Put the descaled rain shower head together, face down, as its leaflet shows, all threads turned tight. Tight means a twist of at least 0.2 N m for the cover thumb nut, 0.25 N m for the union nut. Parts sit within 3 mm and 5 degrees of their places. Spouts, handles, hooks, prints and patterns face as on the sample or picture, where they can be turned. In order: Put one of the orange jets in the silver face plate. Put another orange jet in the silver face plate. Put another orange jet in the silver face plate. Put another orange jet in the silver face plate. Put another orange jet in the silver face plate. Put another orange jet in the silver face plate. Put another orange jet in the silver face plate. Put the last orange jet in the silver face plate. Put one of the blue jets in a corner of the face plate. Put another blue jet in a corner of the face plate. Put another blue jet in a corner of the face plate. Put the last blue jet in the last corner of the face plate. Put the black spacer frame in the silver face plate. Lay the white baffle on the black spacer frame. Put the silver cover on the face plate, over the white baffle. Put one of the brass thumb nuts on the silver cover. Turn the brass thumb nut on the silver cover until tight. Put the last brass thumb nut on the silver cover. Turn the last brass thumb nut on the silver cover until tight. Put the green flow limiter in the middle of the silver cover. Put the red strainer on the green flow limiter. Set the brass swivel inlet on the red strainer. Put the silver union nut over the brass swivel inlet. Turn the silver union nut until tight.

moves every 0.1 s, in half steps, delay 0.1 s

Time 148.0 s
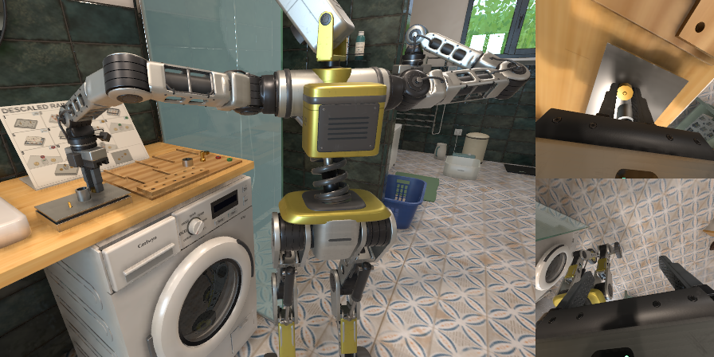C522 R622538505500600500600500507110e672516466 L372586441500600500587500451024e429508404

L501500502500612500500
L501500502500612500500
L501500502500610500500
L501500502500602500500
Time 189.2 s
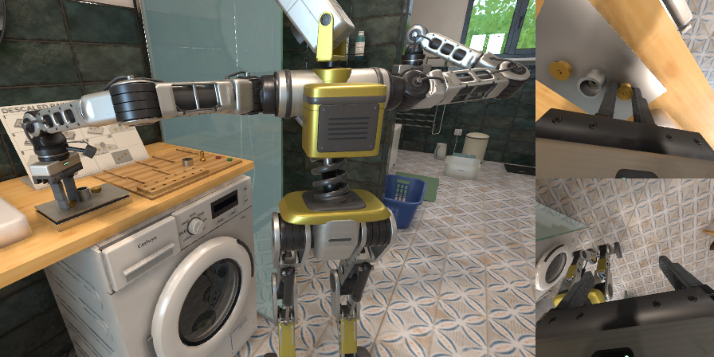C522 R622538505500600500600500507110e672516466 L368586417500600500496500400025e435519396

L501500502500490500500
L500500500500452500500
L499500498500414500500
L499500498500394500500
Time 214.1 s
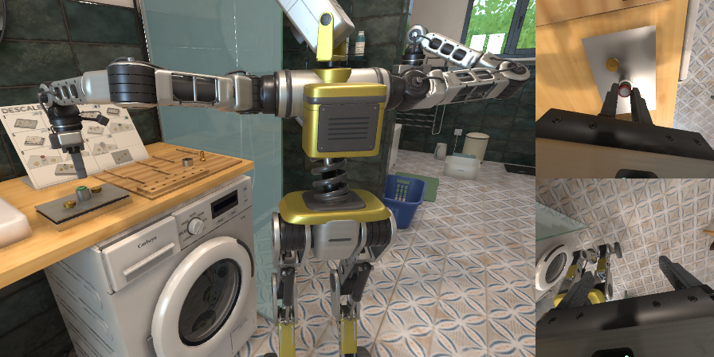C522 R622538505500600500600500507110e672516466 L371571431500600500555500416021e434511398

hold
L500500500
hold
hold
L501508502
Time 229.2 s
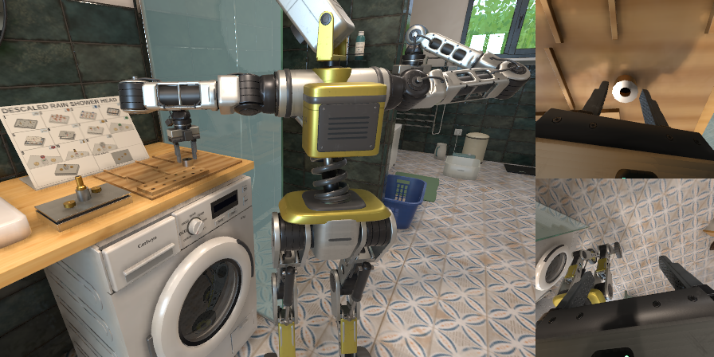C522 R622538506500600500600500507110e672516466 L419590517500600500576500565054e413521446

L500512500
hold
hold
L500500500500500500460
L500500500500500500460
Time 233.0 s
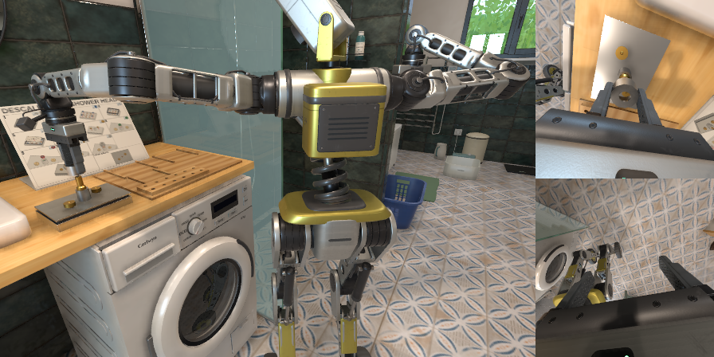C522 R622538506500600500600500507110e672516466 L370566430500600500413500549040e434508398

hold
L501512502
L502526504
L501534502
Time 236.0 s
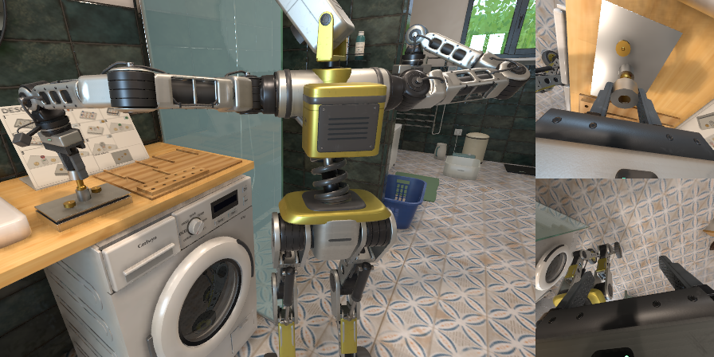C522 R622538505500600500600500507110e672516466 L370572430508598516413499549040e434514397

L499512498
hold
L500500500
hold
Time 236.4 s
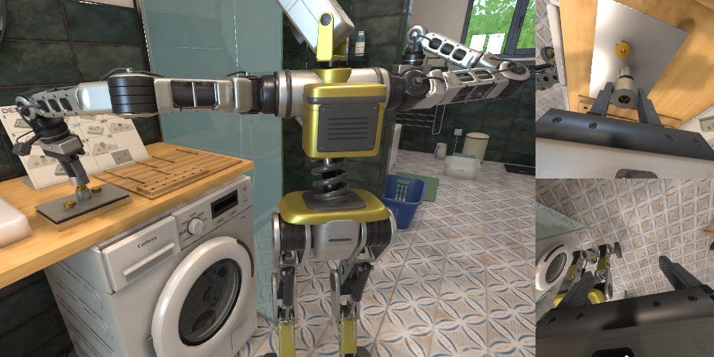C522 R622538506500600500600500507110e672516466 L370575430509598518413499549040e434516398

L500500500
hold
L500502500
L498506501
L498508501
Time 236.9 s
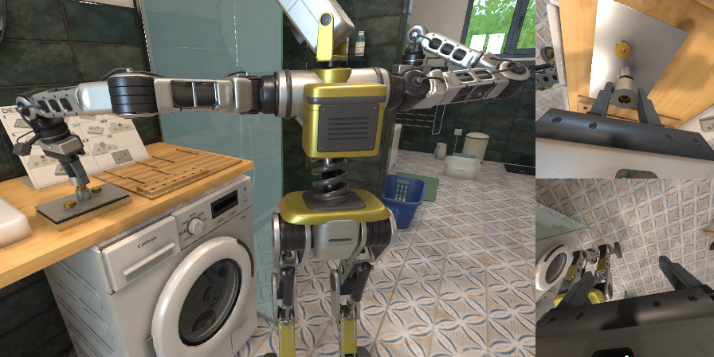C522 R622538506500600500600500507110e672516466 L370575430509598518413499549040e434516398

L500508500
L500508500
L500508500
L501508502
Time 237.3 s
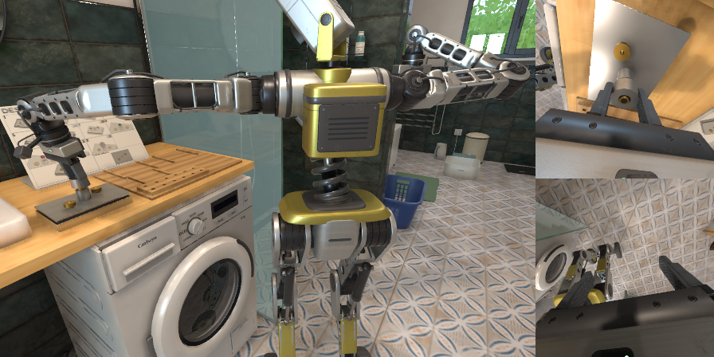C522 R622538506500600500600500507110e672516466 L370577430509598518413499549040e433516398

L501508502
L500508500
L500508500
L500508500
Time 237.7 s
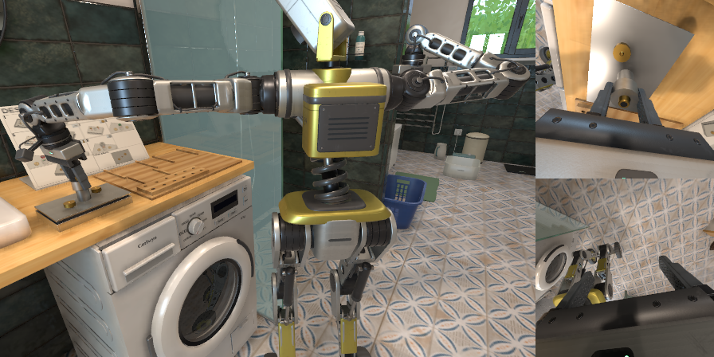C522 R622538506500600500600500507110e672516466 L370579430509598518413499549040e433517398

L500508500
L500508500
L500508500
L500508500
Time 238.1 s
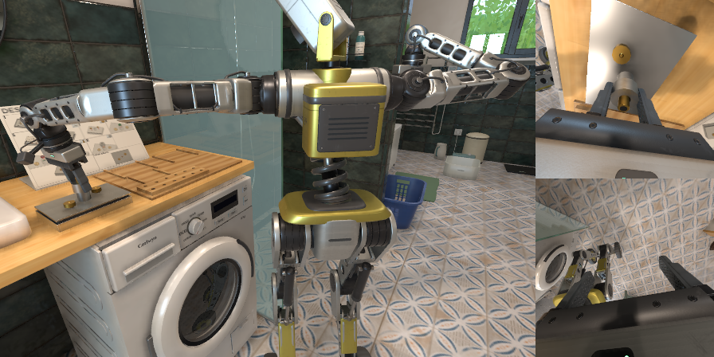C522 R622538506500600500600500507110e672516466 L370580430509598518413499549040e433518398

L500506500
L500504500500500500500
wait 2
L500502500500500500510
L500502500498500501500
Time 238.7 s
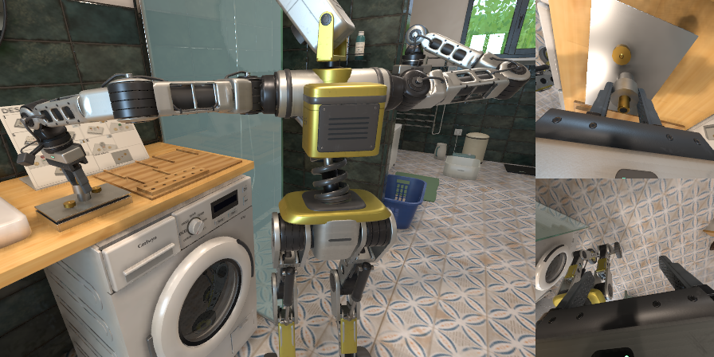C522 R622538506500600500600500507110e672516466 L370581430510598518413500549040e433518398

L499498498489500505500
L498494496480500510500
L499492498478500513500
L499494498479500512500
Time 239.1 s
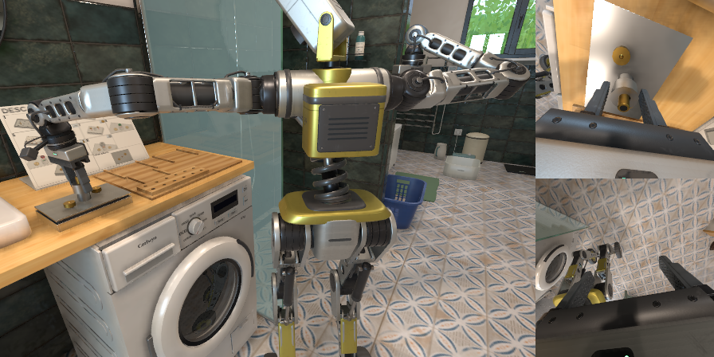C522 R622538506500600500600500507110e672516466 L370580430505600508413500549050e433516398

L499496498487500509500
hold
hold
L500500500500500500460
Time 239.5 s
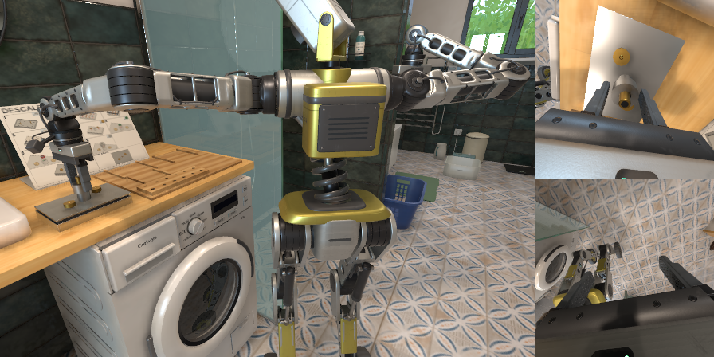C522 R622538506500600500600500507110e672516466 L370580430500600500413500549050e434512398

L500500500500500500460
L500500500500500500460
hold
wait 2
L500502500500508500500
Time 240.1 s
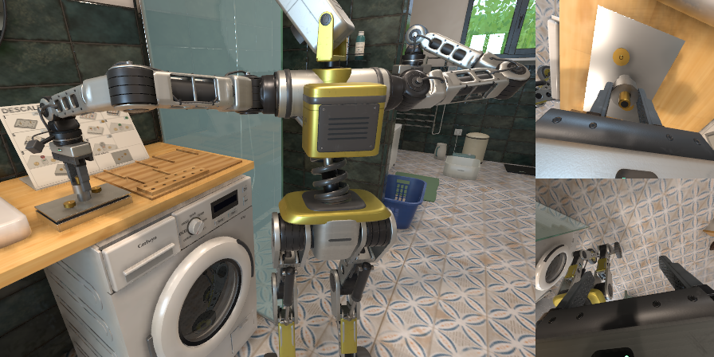C522 R622538506500600500600500507110e672516466 L370580430500600500413500549040e434512398

L500502500499546498500
L500502500499586498500
L500502500500606500500
L500502500500610500500
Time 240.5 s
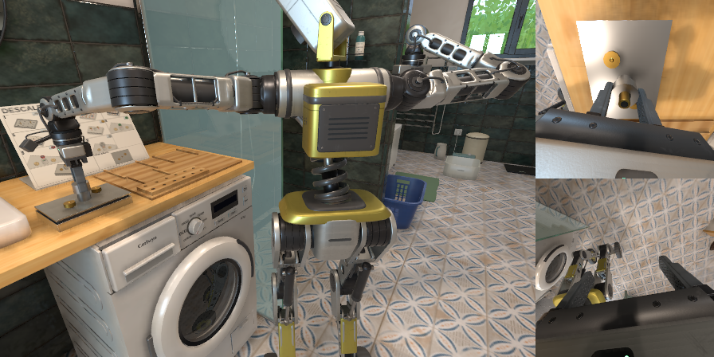C522 R622538506500600500600500507110e672516466 L370580430500600500449500586040e434513398

L500502500500610500500
L500502500500610500500
L500502500500612500500e501516497
L500502500500612500500
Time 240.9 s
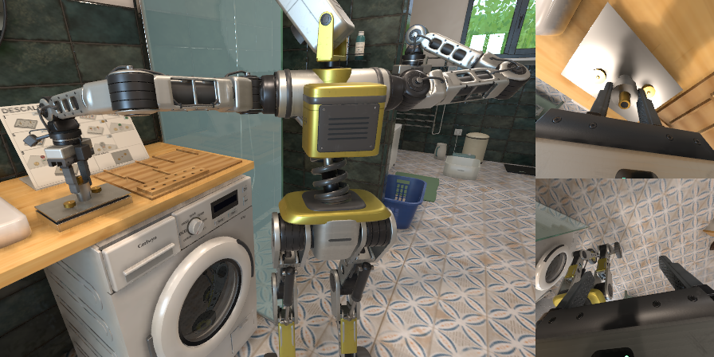C522 R622538506500600500600500507110e672516466 L370580430500600500527500596040e434515397

L500502500500610500500
L500502500500610500500
L500502500498612501500
L500502500500612500500
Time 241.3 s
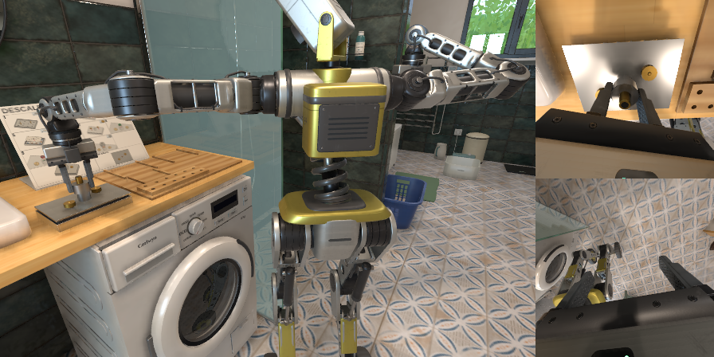C522 R622538506500600500600500507110e672516466 L370580429500600500589500546040e434517397

L500502500500610500500
L501502502500610500500
L501502502500612500500
L501502502500612500500
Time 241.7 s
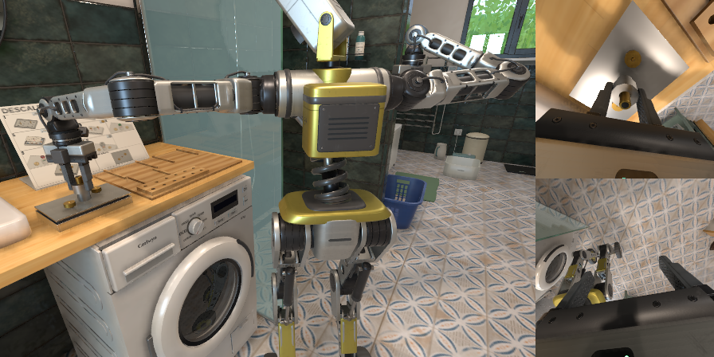C522 R622538505500600500600500507110e672516466 L370580429500600500597500478040e434517397

L501502502500610500500
L501502502501610502500
L501502502500612500500
L501502502500612500500
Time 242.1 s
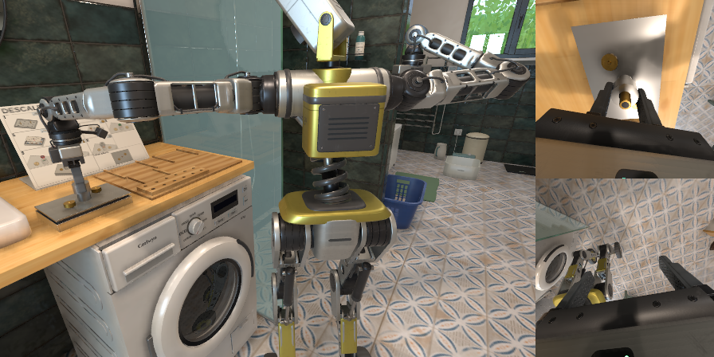C522 R622538505500600500600500507110e672516466 L370580430500600499542499409040e434518397

L503502501500612500500e503512496
L503502501500604500500
L503502501500566500500
hold
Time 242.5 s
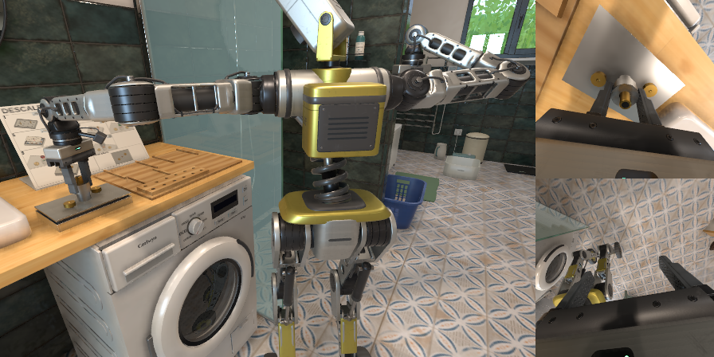C522 R622538506500600500600500507110e672516466 L370580430500600499475499403040e434519397

L502502499502504499500
hold
hold
L503502501500498500510
L503502501500488500500
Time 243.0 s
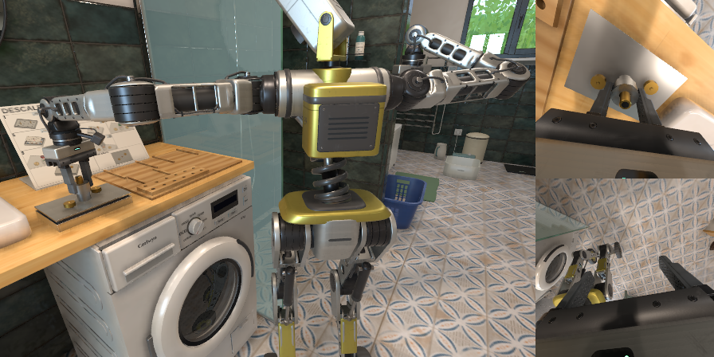C522 R622538506500600500600500507110e672516466 L370580430500600500473500404040e434519397

L500502500502452499500
L499500498503414501500
L500500500500394500500
L500498500500388500500
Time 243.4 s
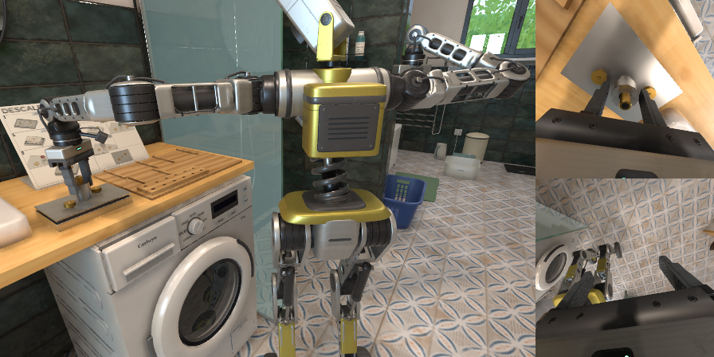C522 R622538506500600500600500507110e672516466 L370580430500600500515500401050e434519397

L500498500500388500500
L500500500500388500500
L500500500500388500500
L500500500500388500500e498502501
